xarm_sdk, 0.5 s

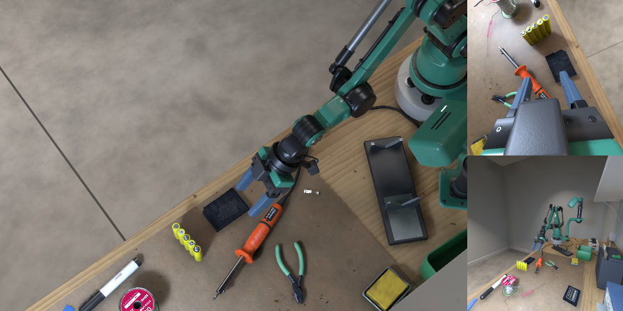R 317 305 85, 49 40 -77, 51 -85 -11, 46. Camera 220 814 1341, 10 -42 -90, -99 -14 -4
arm.set_servo_cartesian([317.2, 304.5, 85.1, -171.9, -38.5, 25.9])
arm.set_gripper_position(514)

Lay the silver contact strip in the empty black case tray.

arm.set_servo_cartesian([220.7, 247.0, 56.3, -179.6, -29.7, 2.2])
arm.set_gripper_position(279)
